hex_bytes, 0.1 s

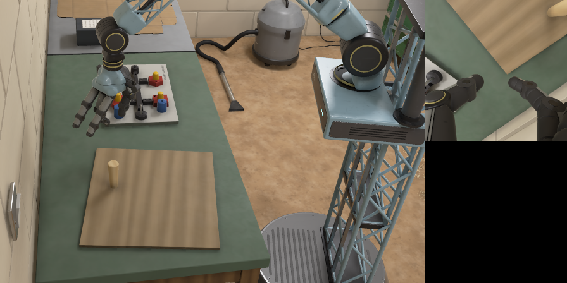R -222 1025 1437, 0 100 1, -62 0 -79, 40, tips 0 -33 176, 30 125 157, 0 31 178, -30 124 157. Base. Camera 2031, 5 61 79, 100 -9 0

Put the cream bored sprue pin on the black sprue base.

8FE90580A8087F87E7BB7800800800800800800800800800800800800800800800
